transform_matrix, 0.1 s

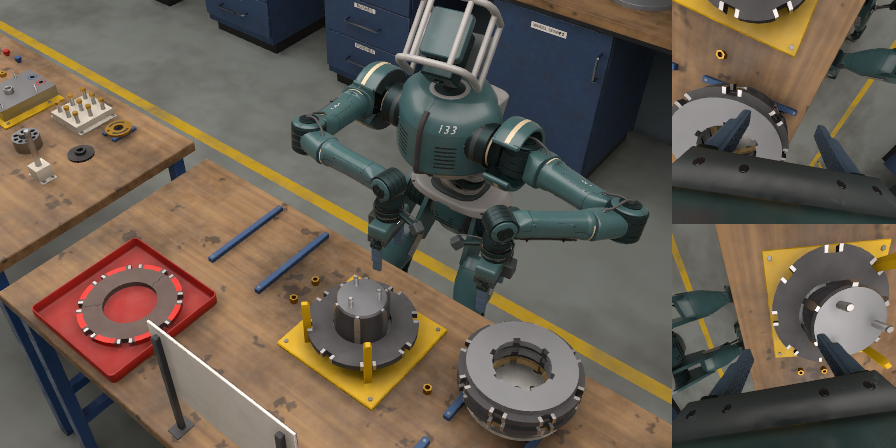R 412 106 209, 0 0 -100, 99 15 0, 89. L 365 359 207, -1 0 -100, -99 -16 1, 89. Base. Camera 1440 888 1490, -54 -50 -68, -65 76 -3
right matrix: -0.150 0.989 0.001 0.412 0.989 0.150 0.001 0.106 0.001 0.001 -1.000 0.209; gripper: 0.089
left matrix: 0.162 -0.987 -0.009 0.365 -0.987 -0.162 0.002 0.359 -0.004 0.008 -1.000 0.207; gripper: 0.089
base: 0.000 0.000 0.000

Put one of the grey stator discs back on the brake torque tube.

right matrix: -0.151 0.989 0.001 0.412 0.989 0.151 0.001 0.106 0.000 0.001 -1.000 0.209
left matrix: 0.162 -0.987 -0.008 0.365 -0.987 -0.162 0.002 0.359 -0.003 0.008 -1.000 0.207
base: 0.006 0.029 0.000
